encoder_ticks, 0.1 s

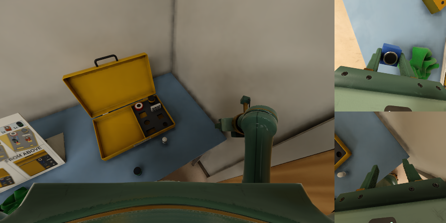R joints -3 2 1 135 50 -131 47, 364 -252 185, 41 0 -91, 1 -100 1, 59. L joints -40 16 70 91 68 -95 61, -49 661 79, -2 19 -98, 100 10 0, 41. Torso joints 431. Base. Head 0 56. Camera 108 1 676, 56 0 -83, 0 -100 0
2012,2069,2062,3583,2616,554,2588,59,1592,2230,2847,3086,2826,971,2738,41,431,0,0,2048,2049,2684

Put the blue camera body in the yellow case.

2013,2068,2063,3584,2617,551,2588,59,1592,2197,2814,3219,2838,893,2809,31,431,0,0,2048,2048,2684
